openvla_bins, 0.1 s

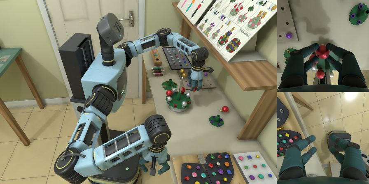R 57 279 689, 0 76 65, -99 -10 12, 36, tips 19 -26 131, 19 26 131, -19 26 131, -19 -26 131. L 329 -28 1080, 8 74 67, 3 67 -74, 16, tips 19 16 130, 19 -17 131, -19 -17 130, -19 17 130. Base. Camera 1601, 0 -76 -65

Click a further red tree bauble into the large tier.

128 128 128 128 128 128 82 128 128 128 128 128 128 128 128 128 128 128 128 122 132 122 130 138 148 3 128 128 128 128 128 128 128 128 128 128 128 128 128 128 128
